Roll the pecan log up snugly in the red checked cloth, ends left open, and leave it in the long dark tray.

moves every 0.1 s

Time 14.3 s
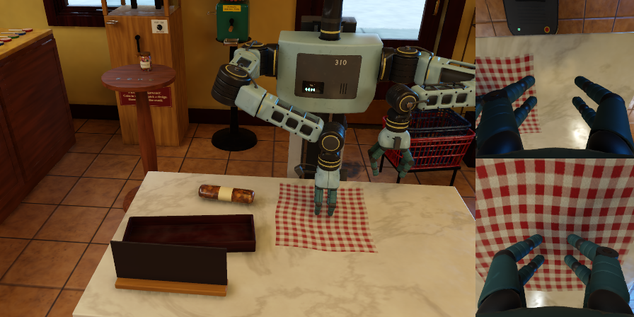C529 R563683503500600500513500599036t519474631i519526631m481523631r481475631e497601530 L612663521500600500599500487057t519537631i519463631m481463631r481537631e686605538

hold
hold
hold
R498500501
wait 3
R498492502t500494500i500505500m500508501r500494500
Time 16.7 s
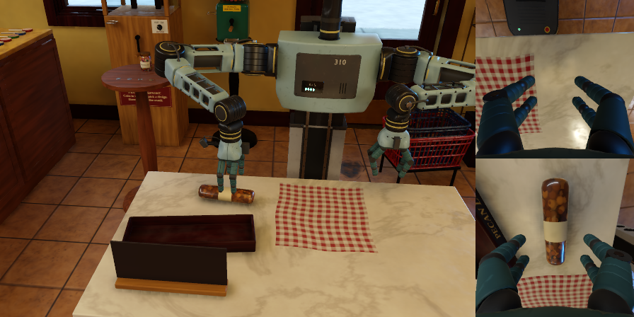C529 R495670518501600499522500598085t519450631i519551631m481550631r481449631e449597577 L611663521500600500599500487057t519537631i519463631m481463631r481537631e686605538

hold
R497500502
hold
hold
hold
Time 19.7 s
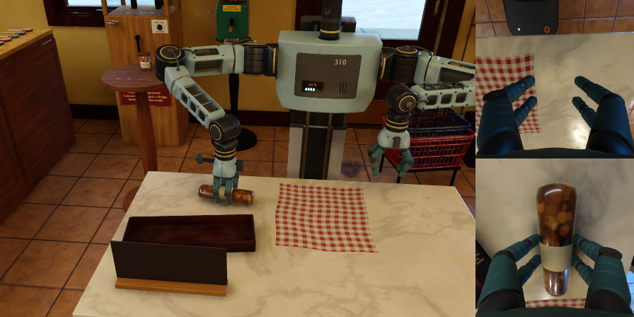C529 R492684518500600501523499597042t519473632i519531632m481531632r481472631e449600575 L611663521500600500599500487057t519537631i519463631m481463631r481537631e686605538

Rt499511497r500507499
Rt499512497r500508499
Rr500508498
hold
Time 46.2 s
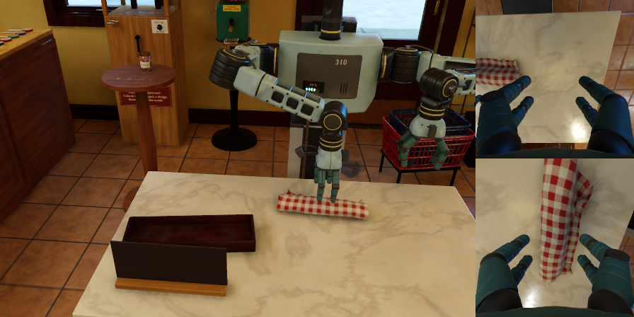C529 R563668504500600500510500600073t519455631i519544631m481545631r481455631e495590531 L626646505499600500599501487070t519543631i519457631m481457631r481543631e690600545

L504496499
hold
L500499501
hold
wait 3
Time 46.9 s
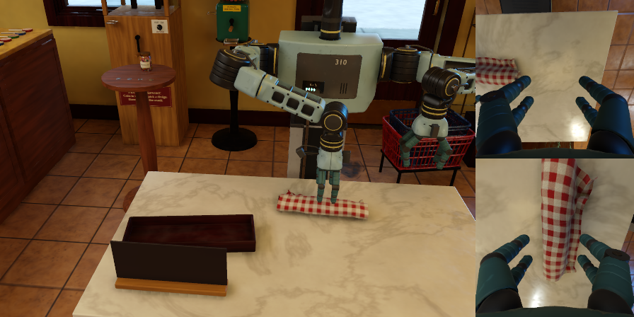C529 R563668503500600500513500599073t519455631i519544631m481545631r481455631e496590531 L626646504500600500599500487070t519543631i519457631m481457631r481543631e690599545

R498500501 L498499501
hold
hold
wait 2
R498509502t500503500i500497500m500496500r500503500
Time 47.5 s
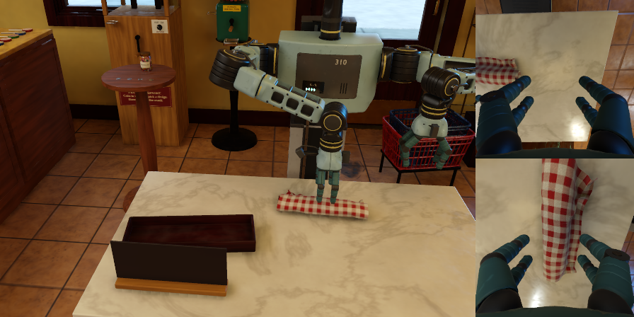C529 R563669503500600500513500599073t519455631i519544631m481545631r481455631e495590531 L626645504500600500599500487070t519543631i519457631m481457631r481543631e690599545

R497519502500499500500t500507500i500491500m500490500r500509500
R496532501t500503500i500497500m500496500r500503500
R496539501t500499500i500501500m500501500r500499500e506516496
R497536501r500497500
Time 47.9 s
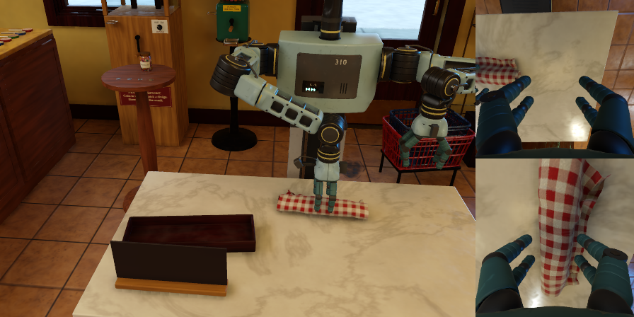C529 R562679503500600500512500599066t519458631i519541631m481541631r481458631e496594530 L626646504500600500599500487070t519543631i519457631m481457631r481543631e690599545

R498527501
R499516502
hold
R499502501500500500500
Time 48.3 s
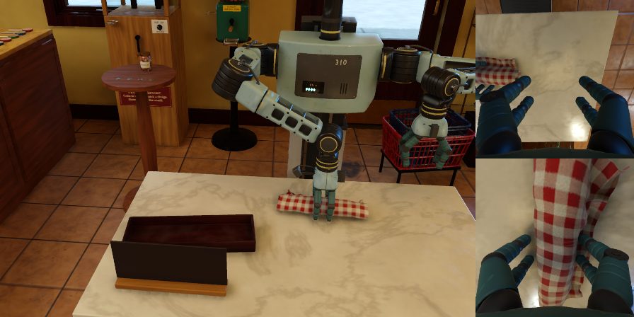C529 R562684503500600500512500599069t519457631i519542631m481543631r481457631e497597530 L626645504500600500599500487070t519543631i519457631m481457631r481543631e690599545

R499500501
hold
hold
Rt500512500i500491500m500491500r500509500
hold
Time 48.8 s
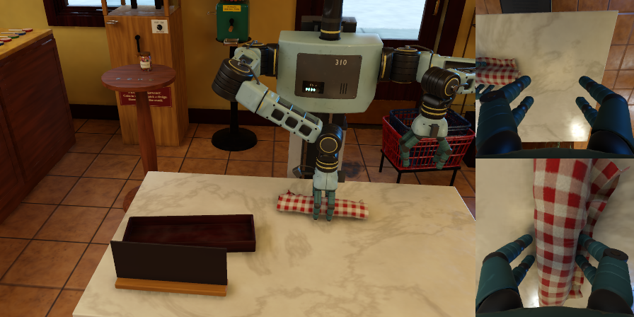C529 R562684503500600500512500599060t519463631i519539632m481539631r481461631e497597530 L626645504500600500599500487070t519543631i519457631m481457631r481543631e690599545

Rt500511500i500491500m500492500r500509500
Rt500509500i500492500m500493500r500508500
Ri500492500m500494500r500507500
Ri500493500m500494500r500507500
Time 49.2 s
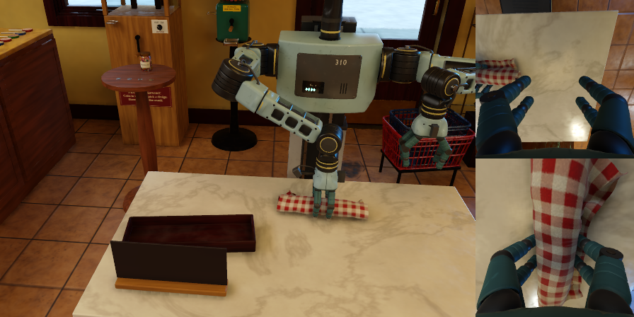C529 R562684503500600500512500599046t519471631i519534632m481532631r481469632e497597530 L626645504500600500599500487070t519543631i519457631m481457631r481543631e690599545

Ri500492500m500494500r500506500
Ri500492499m500494500
Ri500492499m500493500
Ri500492499r500505499
Rm500493499
Ri500492499
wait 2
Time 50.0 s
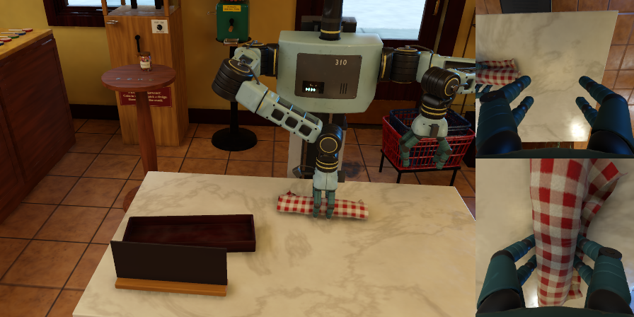C529 R562684503500600500512500599046t519471632i519532632m481531632r481469632e497597530 L626645504500600500599500487070t519543631i519457631m481457631r481543631e690599545

R499493501
R498486500
R493472499
R486460496500499500500
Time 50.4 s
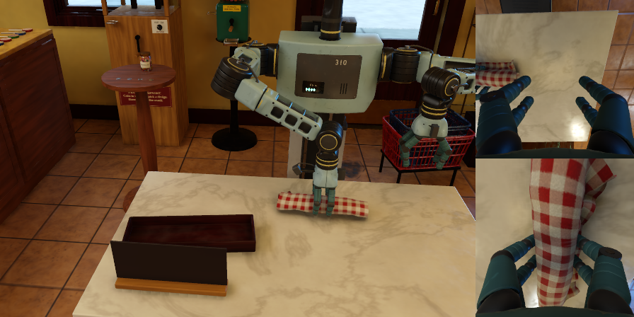C529 R562681503500600500512500599046t519470632i519532632m481531632r481469632e496595530 L626646504500600500599500487070t519543631i519457631m481457631r481543631e690599545

R471452492500498500500 L499499502
R457452486500498500500
R444460482500497500500
R436470479500497500500
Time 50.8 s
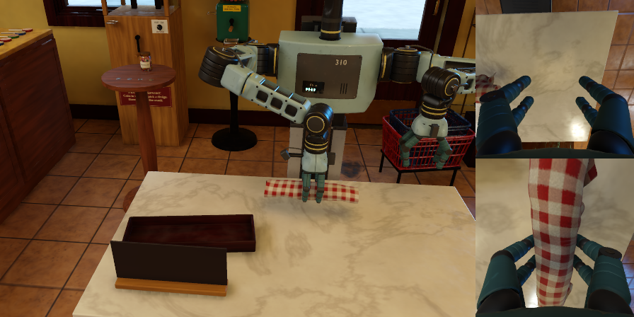C529 R550666499500600500510500600046t519470632i519532632m481531632r481469632e486589535 L626645504500600500599500487070t519543631i519457631m481457631r481543631e690599545

R432481478500497500500
R429489476500497501500
R428495476500497501500
R428499476500496501500
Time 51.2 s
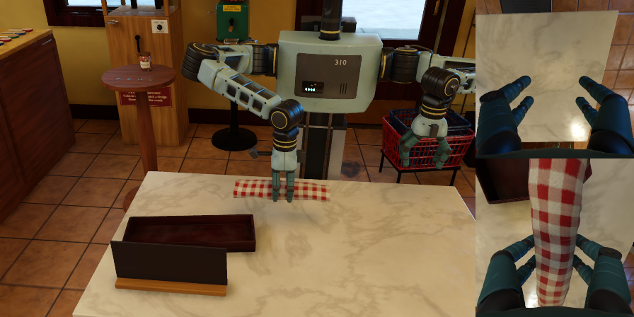C529 R529662491501600500506500600046t519470632i519532632m481531632r481469632e474589542 L626645504500600500599500487070t519543631i519457631m481457631r481543631e690599545

R427501476e479506516
R428503476500497501500e483506514
R428504476499497501500e487508510
R428506476499496501500e491510506
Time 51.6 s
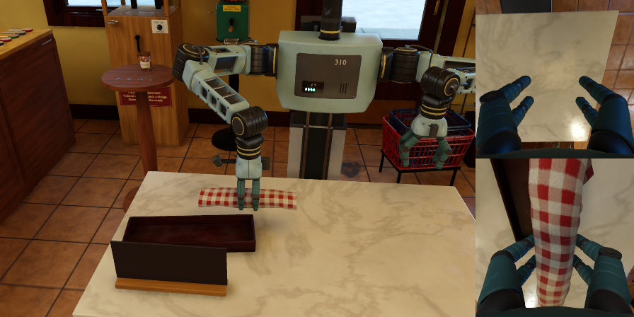C529 R506663483500600501503499600046t519470632i519532632m481531632r481469632e467591547 L626645504500600500599500487070t519543631i519457631m481457631r481543631e690599545

R428508476e495511502
R429509476500497500500
R434510478499497500500
R442510481499497501500
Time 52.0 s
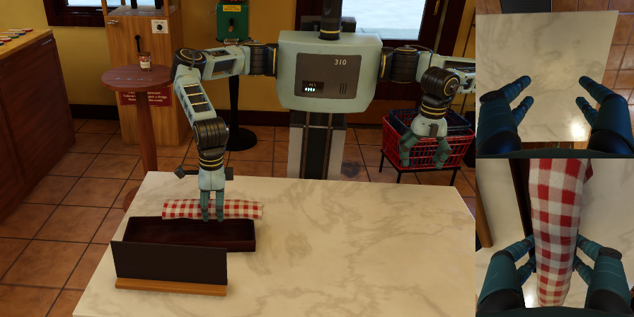C529 R483666474501600501499499600046t519470632i519532632m481531632r481469632e466595548 L626645504500600500599500487070t519543631i519457631m481457631r481543631e690599545

R456508486
R470506490
R484503495499499501500
hold
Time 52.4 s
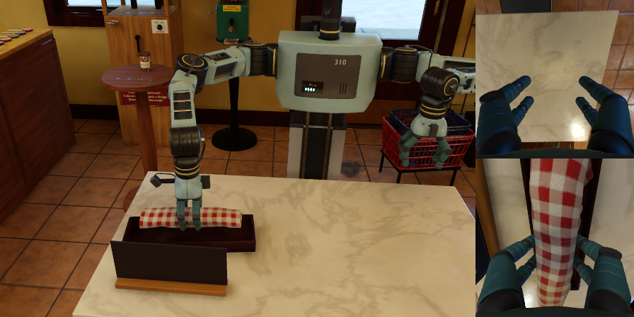C529 R471668470500600500497500600046t519470632i519532632m481531632r481469632e468598546 L626645504500600500599500487070t519543631i519457631m481457631r481543631e690599545

hold
hold
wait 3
R502498501
hold
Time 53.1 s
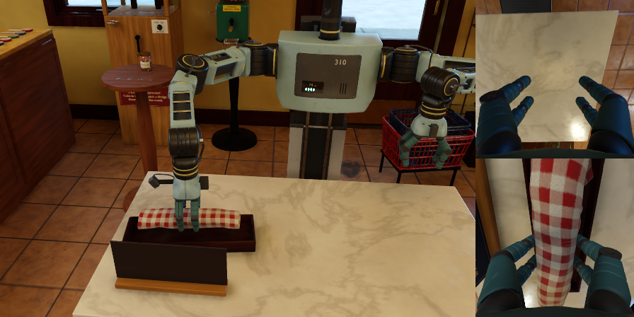C529 R470669470500600500497500600046t519470632i519532632m481531632r481469632e468598546 L626645504500600500599500487070t519543631i519457631m481457631r481543631e690599545

hold
hold
hold
R500503501
R500509502
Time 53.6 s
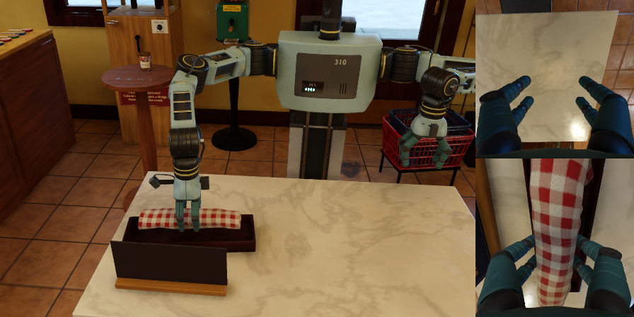C529 R471669470500600500497500600046t519470632i519532632m481531632r481469632e468599546 L626645504500600500599500487070t519543631i519457631m481457631r481543631e690599545

R500519505
R500526508
R500529509500500500500
R499527509
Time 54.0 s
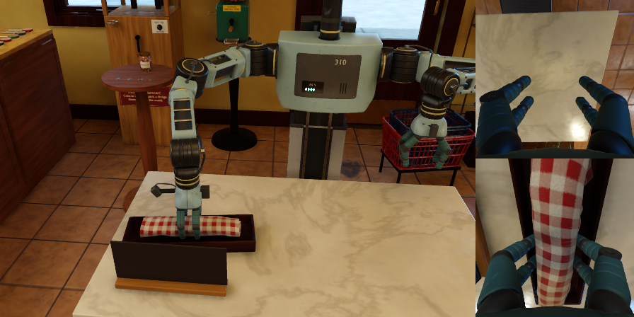C529 R471677472500600500497500600046t519470632i519532632m481531632r481469632e467602546 L626645504500600500599500487070t519543631i519457631m481457631r481543631e690599545

R500521506
R500514504
R501507502
hold
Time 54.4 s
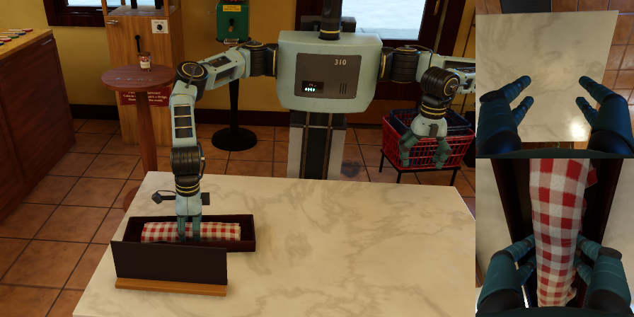C529 R471682472500600500497500600046t519470632i519532632m481531632r481469632e467604546 L626645504500600500599500487070t519543631i519457631m481457631r481543631e690599545

R500500502
hold
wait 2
Rt500494499i500503499m500505499r500495499
hold
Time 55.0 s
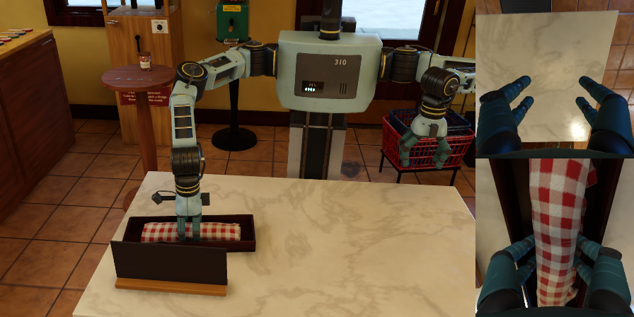C529 R470683473500600500497500600047t519469632i519532632m481531631r481468632e467604546 L626645504500600500599500487070t519543631i519457631m481457631r481543631e690599545

hold
Rt500496500r500496500
Rt500495500m500501500r500495499
Rt499495501r500494500
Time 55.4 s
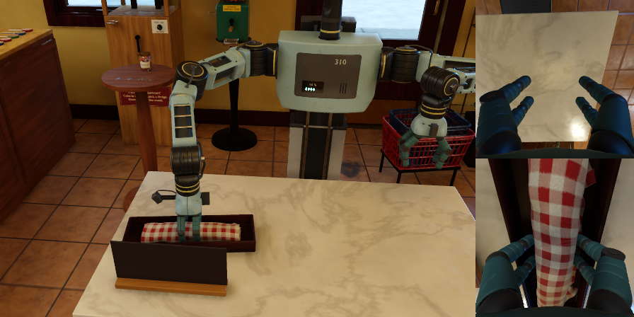C529 R470682473500600500497500600054t519464631i519535631m481535631r481464631e467604546 L626645504500600500599500487070t519543631i519457631m481457631r481543631e690599545

Rt499495501
Rt499498501
Rt500501500i500502500m500502500r500499500
hold
Rt501504499r500504500
Rt501503499i500503500r500505500
